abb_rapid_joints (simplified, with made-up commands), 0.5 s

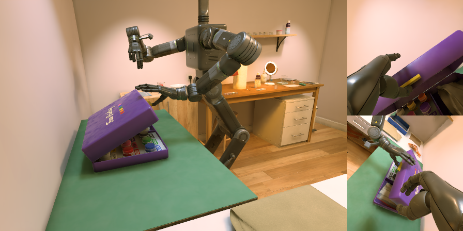R joints 75 21 -59 101 90 -78 -15, 394 50 352, 0 5 -100, 0 100 5, 28, tips 15 25 124, 23 69 125, 6 69 125, -10 40 66, -22 39 60. L joints 16 83 -73 128 -71 -61 132, 379 314 201, 79 -9 -61, -61 7 -79, 88, tips 15 -33 124, 25 -133 108, 4 -139 114, -16 -134 108, -34 -116 93. Torso joints 380. Base. Camera 457 1278 440, -19 -93 -31, -98 21 -4
T_ROB_R: MoveAbsJ [74.8,20.7,-59.5,101.1,89.9,-77.8,-14.6], v10, fine, tool0;
T_ROB_R: g_MoveTo 28.2;
T_ROB_R: Set_thumb [14.9,25.4,124.4];
T_ROB_R: Set_index [23.2,68.6,125.5];
T_ROB_R: Set_middle [6.3,68.7,125.2];
T_ROB_R: Set_ring [-9.9,40.0,66.1];
T_ROB_R: Set_little [-21.6,38.9,59.9];
T_ROB_L: MoveAbsJ [16.3,83.4,-73.2,127.6,-71.2,-60.7,132.3], v10, fine, tool0;
T_ROB_L: g_MoveTo 87.6;
T_ROB_L: Set_thumb [14.7,-33.4,124.4];
T_ROB_L: Set_index [24.8,-132.7,108.5];
T_ROB_L: Set_middle [4.2,-139.2,113.8];
T_ROB_L: Set_ring [-15.7,-134.1,108.1];
T_ROB_L: Set_little [-34.1,-116.0,93.5];
Set_torso [379.9];
Set_base [0.0,0.0,0.0];

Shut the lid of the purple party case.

T_ROB_R: g_MoveTo 28.1;
T_ROB_R: Set_thumb [15.2,25.6,124.9];
T_ROB_R: Set_index [23.2,68.7,125.4];
T_ROB_R: Set_middle [6.1,69.4,125.6];
T_ROB_R: Set_ring [-10.0,39.9,66.0];
T_ROB_R: Set_little [-20.8,38.6,59.2];
T_ROB_L: MoveAbsJ [13.1,80.4,-75.4,122.1,-78.5,-61.5,136.7], v100, fine, tool0;
T_ROB_L: g_MoveTo 85.8;
T_ROB_L: Set_thumb [15.0,-34.9,124.2];
T_ROB_L: Set_index [24.6,-131.8,108.6];
T_ROB_L: Set_middle [4.3,-139.8,114.5];
T_ROB_L: Set_ring [-15.6,-134.1,108.2];
T_ROB_L: Set_little [-35.3,-119.7,89.8];
Set_base [0.2,0.0,0.0];
